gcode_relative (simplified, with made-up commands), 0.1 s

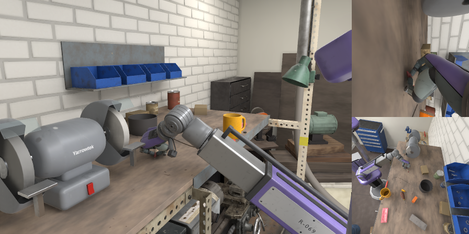R 489 478 1392, 59 -30 -75, 45 89 -1, 0, tips 18 37 104, 19 57 103, 7 32 76, -8 29 69, -16 30 60. Camera -402 623 1725, 95 -23 -22, -24 -97 -2

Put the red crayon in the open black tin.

G91 G1 X0.2 Y-0.2 Z7.8 A0.0 B0.0 C0.0 S0.1
M100 (thumb) -0.6 -1.1 0.6
